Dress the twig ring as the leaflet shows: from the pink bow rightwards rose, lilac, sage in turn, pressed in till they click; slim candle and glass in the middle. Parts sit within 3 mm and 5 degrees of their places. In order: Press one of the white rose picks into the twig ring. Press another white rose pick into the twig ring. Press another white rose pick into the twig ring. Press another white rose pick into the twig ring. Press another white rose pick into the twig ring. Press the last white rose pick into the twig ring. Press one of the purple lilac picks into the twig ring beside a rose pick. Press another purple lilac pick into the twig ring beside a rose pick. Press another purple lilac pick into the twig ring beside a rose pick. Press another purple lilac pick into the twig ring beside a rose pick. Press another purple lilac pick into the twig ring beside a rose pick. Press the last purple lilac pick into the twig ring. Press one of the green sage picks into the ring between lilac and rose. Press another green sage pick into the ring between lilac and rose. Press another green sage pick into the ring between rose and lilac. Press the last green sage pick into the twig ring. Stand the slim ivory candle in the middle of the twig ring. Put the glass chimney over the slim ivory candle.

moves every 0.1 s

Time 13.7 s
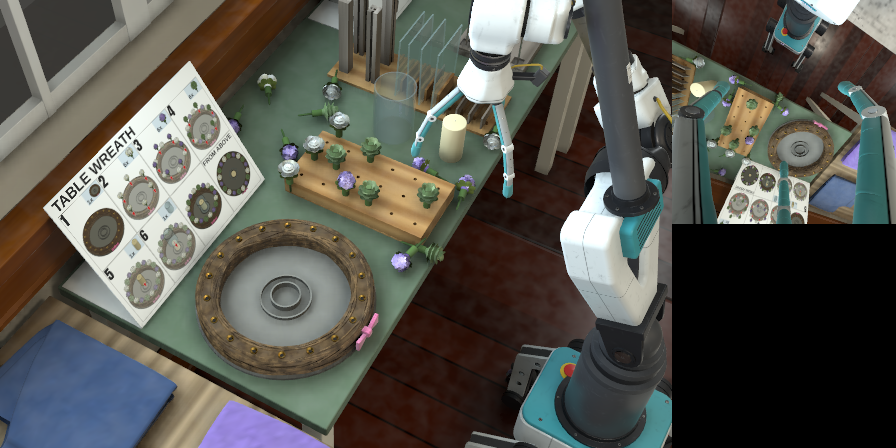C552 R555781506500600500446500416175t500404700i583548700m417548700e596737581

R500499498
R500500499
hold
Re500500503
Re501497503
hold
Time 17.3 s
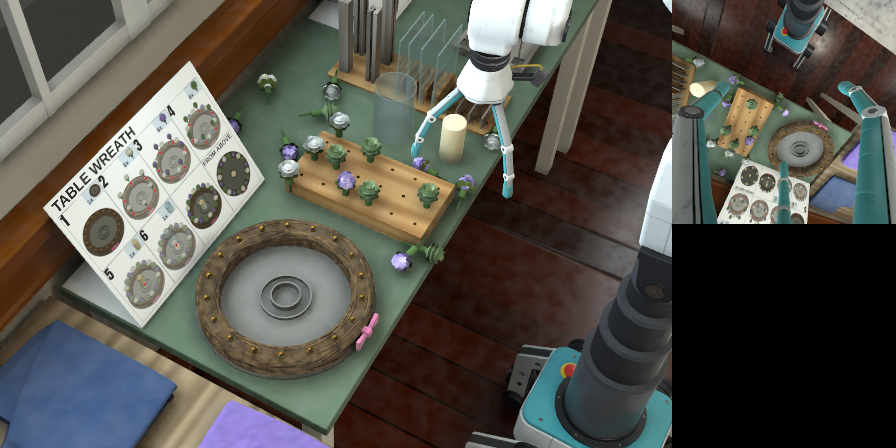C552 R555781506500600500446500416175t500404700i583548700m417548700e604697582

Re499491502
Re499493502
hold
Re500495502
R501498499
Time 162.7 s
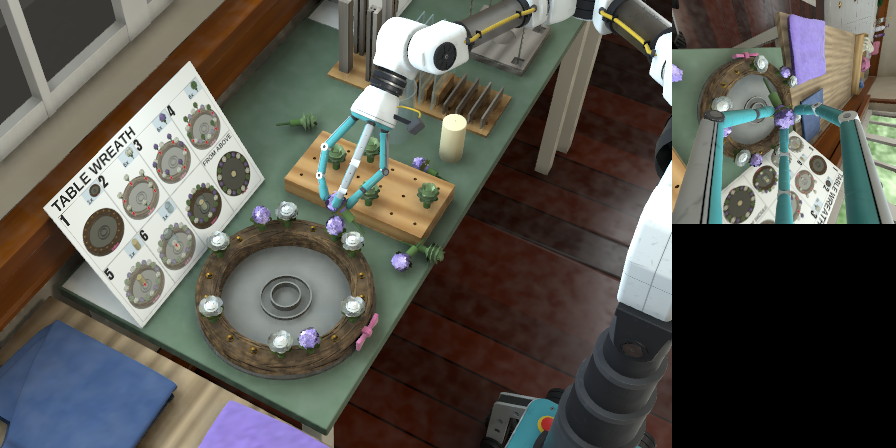C552 R498805501459566437421440489034t500477698i521512699m481511699e610756580

R450502457508479527500e455519475
R451506458508480528500e458524472
R452511459508481529500t500515496i476487491m523488491e461527470
R454514459508481530500e464530467
R455519460509482530500e465532463
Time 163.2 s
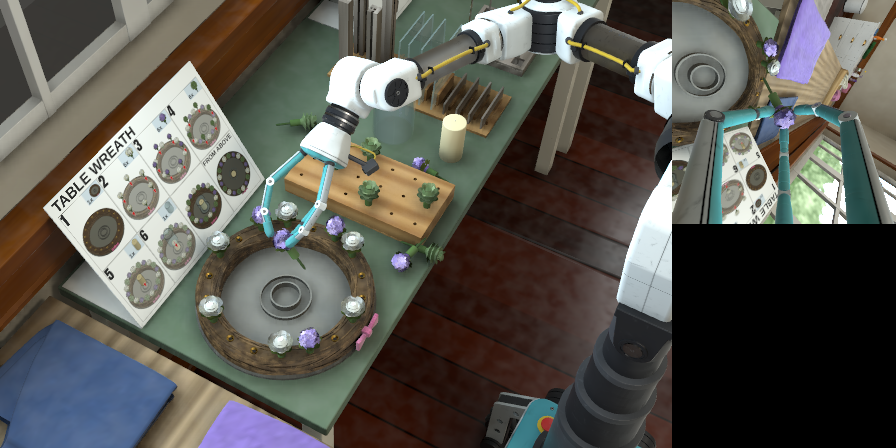C552 R473807481455555429464416458034t500477698i521512699m481512699e590766567

R456524462510482530500e467534459
R458529464510484530500e470535456
R460533466509485529500e473535453
R467534470507489524500e478531456
R474534476506492518500
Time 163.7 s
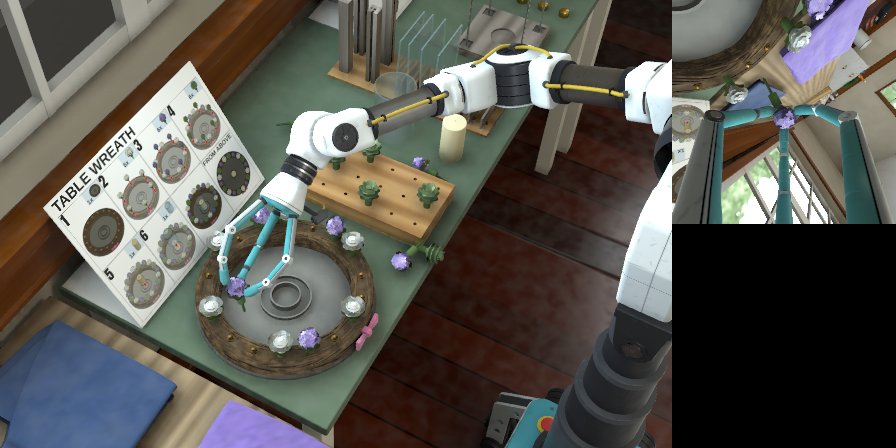C552 R454820466452544424513418444034t500477698i521512699m481512699e577781548

R483530485
R491525492
R497515496
R500507498
hold
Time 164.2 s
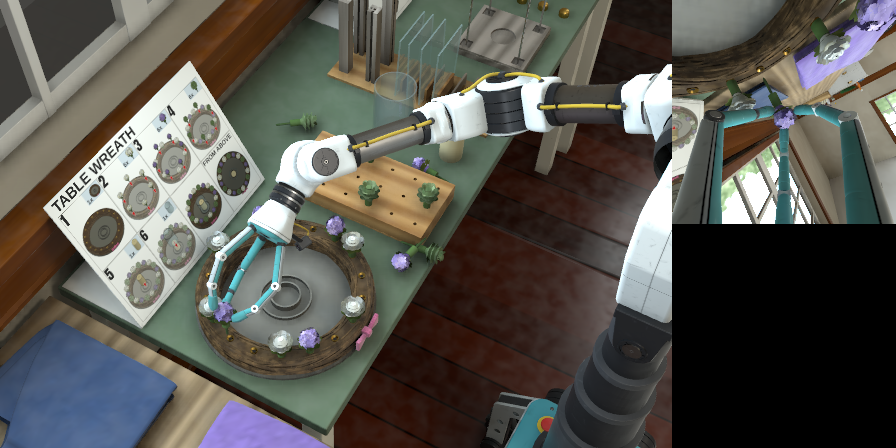C552 R449830462451542424522422442034t500477698i521512699m481512699e574786539

hold
hold
Rt500519494i471485488m527485489
R500501499t500528490i460478481m538479482
R500503499501500499500t500530489i459477479m540478480
R500505499501500498500i459477479
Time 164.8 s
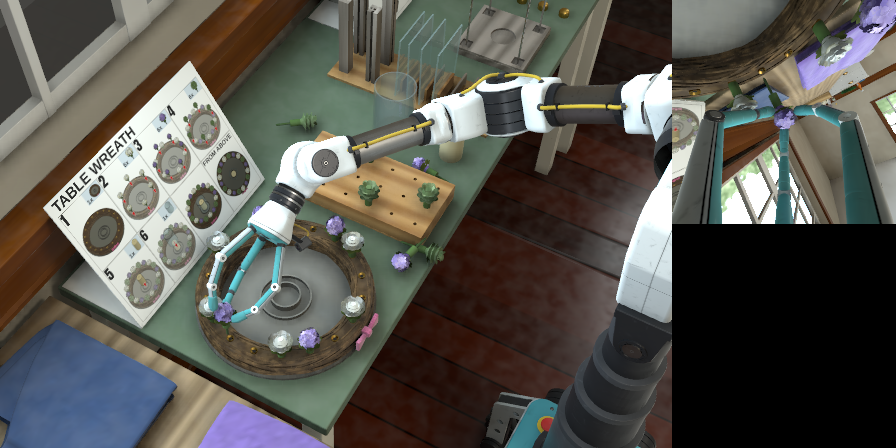C552 R449830462451543424522422442033t500478698i521512699m481512699e573786539

R500505499502500498500i458476479
R500506499
R500506498
R501506498
R501506498
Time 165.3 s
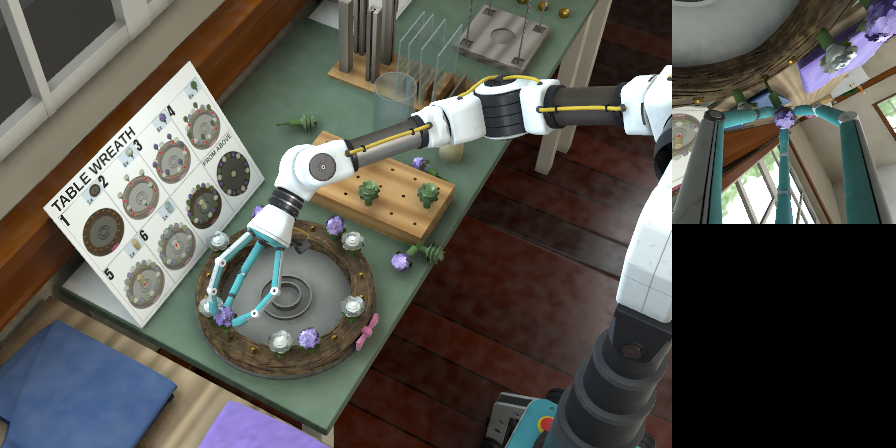C552 R449834462452545425521422441033t500478698i520512699m481512699e573787538

R501506499
R500506499
R500506499
R500507499t500528490i459475479m542478480
R500507499
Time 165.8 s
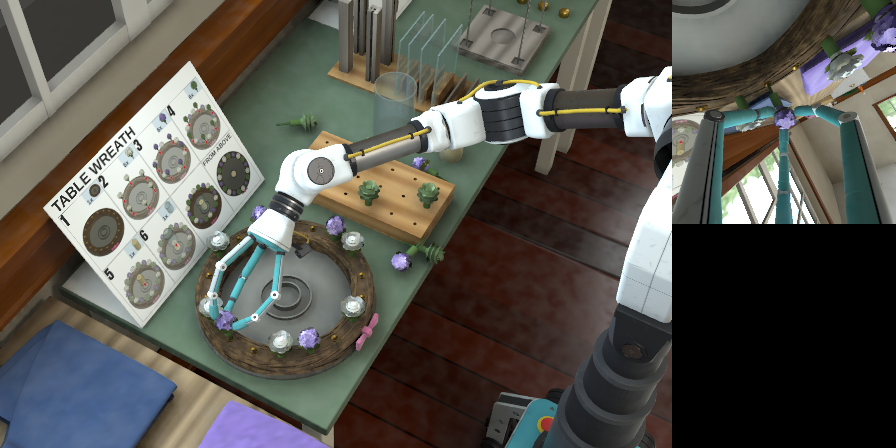C552 R449837462452545425520422441033t500478698i520513699m481511699e573788536

R500506499
R500506499
R501506499
R501506499
R500506499
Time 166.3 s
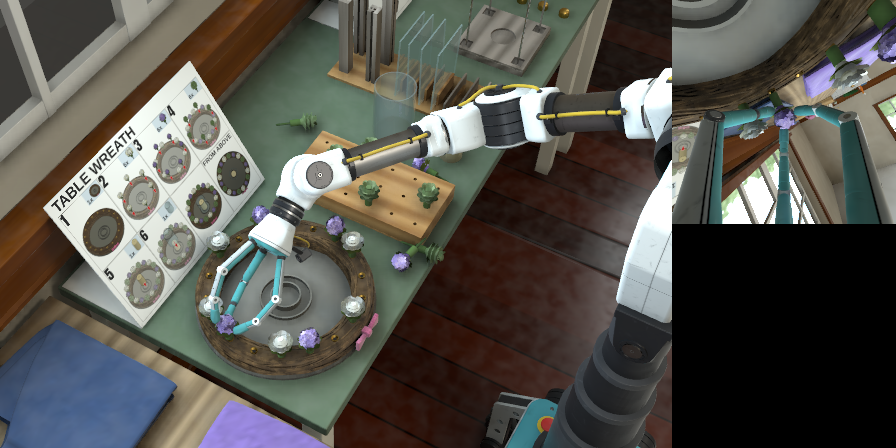C552 R449840462452545425520422441033t500478698i520512699m481511699e573790535

R500506499m542479480
R500506499
R500507499i460474479
R500509499e498500496
R500511499
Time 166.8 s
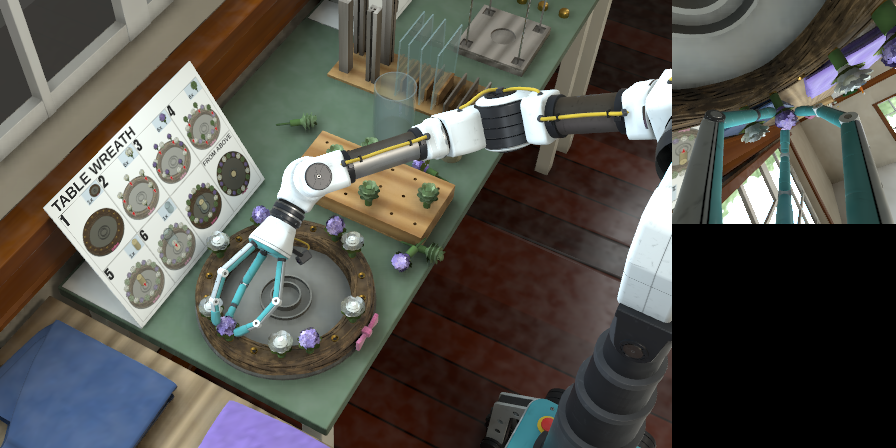C552 R449841462452544424521422441033t500480697i520514699m481513699e573790533

R500512499t500525492
hold
Rt500522492i461470479
hold
hold
R499500499500500500500
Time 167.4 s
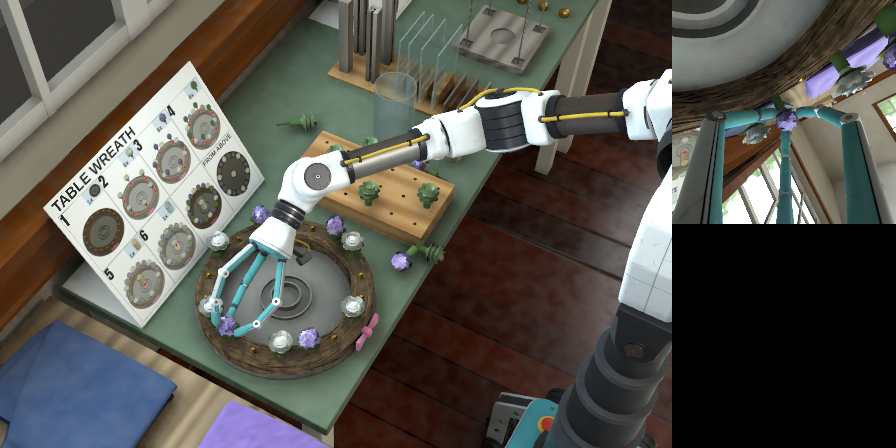C552 R449842462452544424521422442033t500482697i520516699m480515699e572790533

hold
hold
Rm543477478
hold
R500499499500500500500
hold
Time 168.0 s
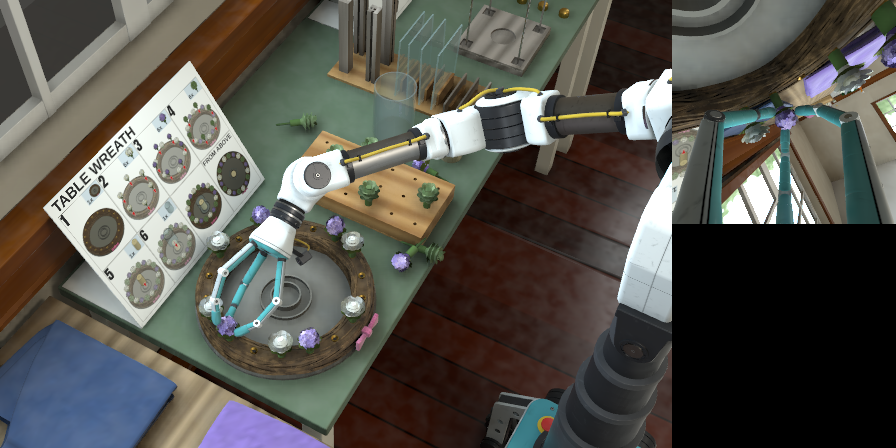C552 R449841462452543424521421442033t500479697i521513699m481513699e573791533

R500500499
Rt500525492i459474479m542479479
R500499499
hold
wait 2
R500499499500500500500
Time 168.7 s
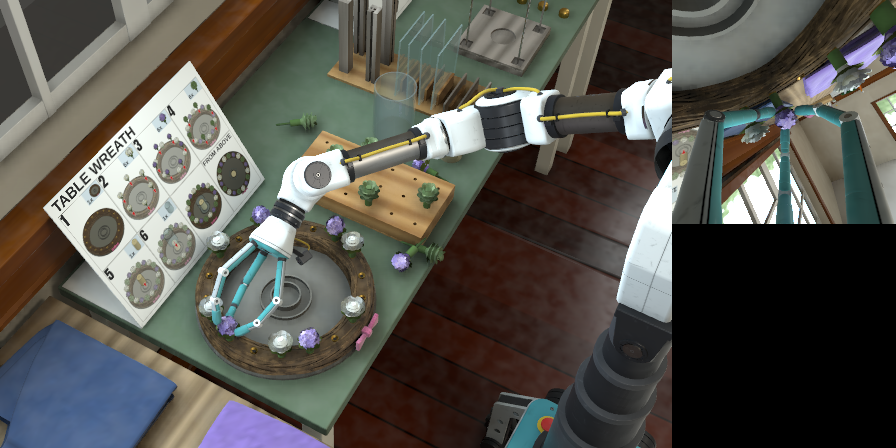C552 R449841462452543424521421442033t500479697i521513699m482513699e573791534

R500503499501500500500t500513497i478486492m522489492
R500508499502500500500t500501500i500500501m500500501
R499511499t500499500i501500500m499500500
R499510499502501499500t500498500i501499500m499500500
Rt500496500i501499499m501498499
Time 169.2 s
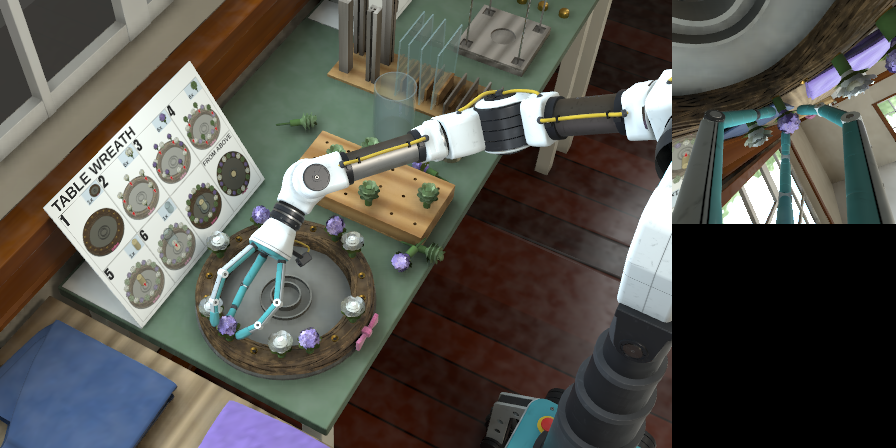C552 R449844462452544424521422441041t500478697i524516700m476517700e572791532

R501502499t500496500i501499499m501498499
Ri501500499
Rt500499500m502497499
Rm503496499
hold
R503498501m504495498
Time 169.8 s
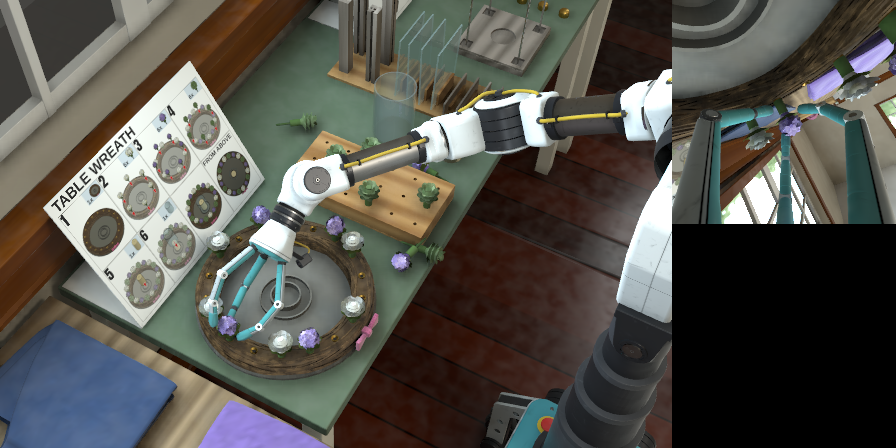C552 R449844462452545425520422441045t500474697i526516699m475518700e573791533

R505494506m505494498
R509489513
R513484520
R520478528501499498500t500495501i503501501m501498499e516490533
R527471537501499493500t500494502m496502501e518480541
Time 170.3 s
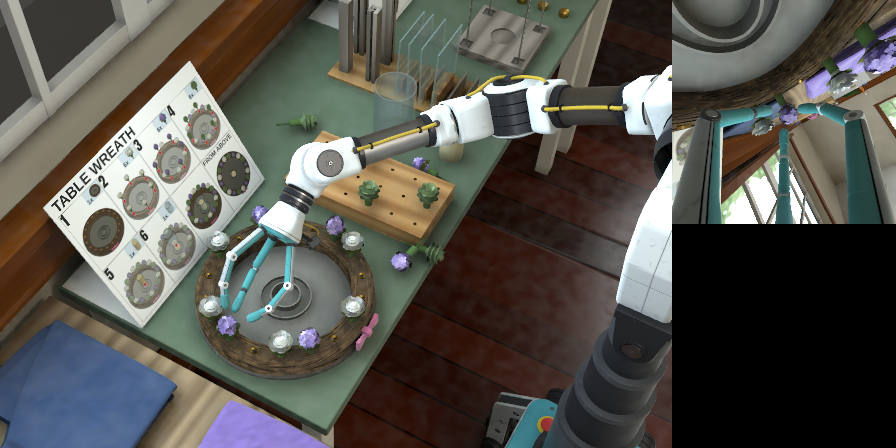C552 R454839470452546425519422440044t500472698i527516699m478513698e577790541

R533467546503499487500t500494501m493504501e518470545
R538467551504500481500t500497501m495504501e516463543
R540471553506500477500m497502501e514459538
R541475555507501475500e511460532
R541480555507501475500t500499500e511463526
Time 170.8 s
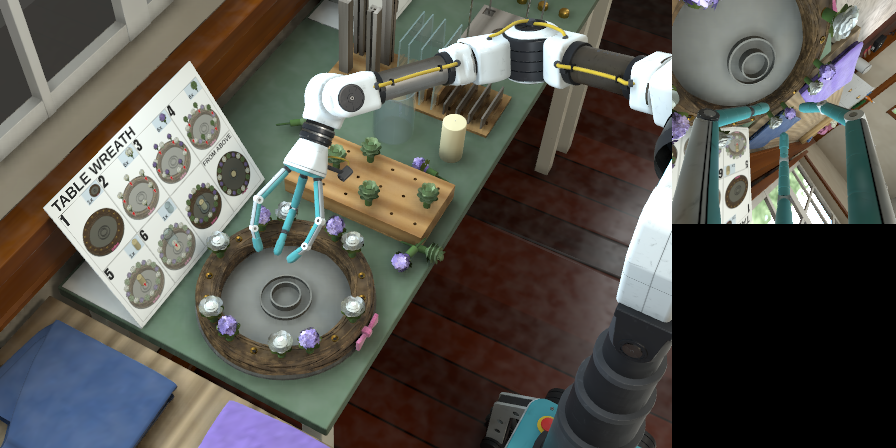C552 R470828492466562429497424435053t500467699i528517700m471517699e586774560

R542483556508502476500e511466523
R543487557508502477500e512469520
R544491558509502478500e511472517
R543494558509503479500e512475515
R544496558510503480500e513477514
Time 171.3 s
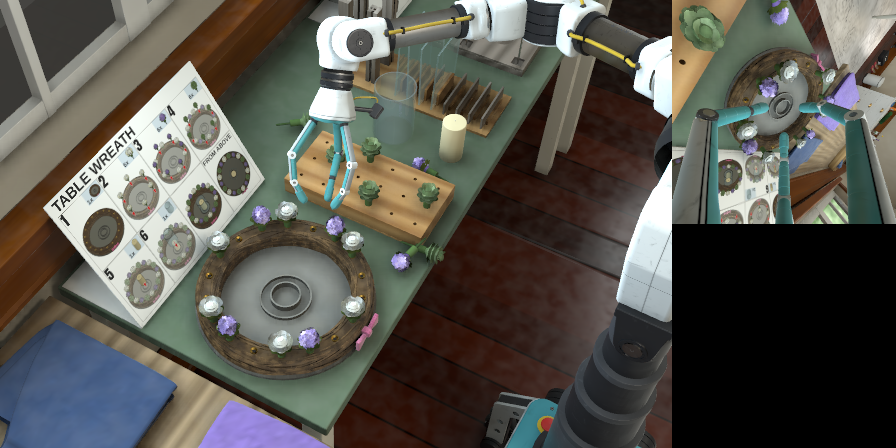C552 R493824521489579440468440427054t500466699i528517700m471517700e592761570

R544499558510504480500e512480512
R544500558511504480500e509483509
R543504557512504480500e509484507
R543507556513504481500e507487506
R542511555513505481500e505490504
